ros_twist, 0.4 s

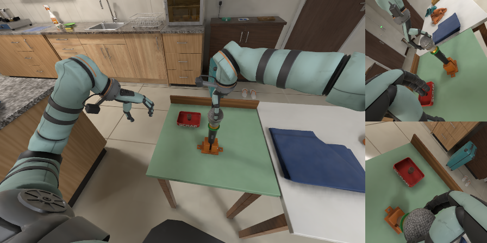R 517 82 229, -39 -10 -91, 88 23 -41, 50, tips 13 7 105, 18 70 105, 3 70 105. L 392 314 258, 1 0 -100, -74 67 0, 50, tips 13 -8 104, 18 -70 105, 4 -71 105. Base. Camera 140 35 584, 62 30 -73, 39 -92 -5

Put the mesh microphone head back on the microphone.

right_twist: {linear: {x: 0.000, y: 0.000, z: -0.031}, angular: {x: 0.00, y: 0.00, z: 0.00}}
right_gripper: {position: 0.035}
right_thumb: {thumb_x: 0.003, thumb_y: -0.001, thumb_z: -0.002}
right_index: {index_x: 0.000, index_y: 0.000, index_z: 0.000}
right_middle: {middle_x: -0.003, middle_y: 0.000, middle_z: 0.000}
left_twist: {linear: {x: 0.001, y: 0.003, z: 0.000}, angular: {x: 0.00, y: 0.00, z: -0.02}}
left_gripper: {position: 0.050}
left_thumb: {thumb_x: 0.000, thumb_y: 0.000, thumb_z: 0.000}
left_index: {index_x: 0.000, index_y: 0.000, index_z: 0.000}
left_middle: {middle_x: 0.000, middle_y: 0.000, middle_z: 0.000}
cmd_vel: {linear: {x: 0.000, y: 0.000}, angular: {z: 0.000}}
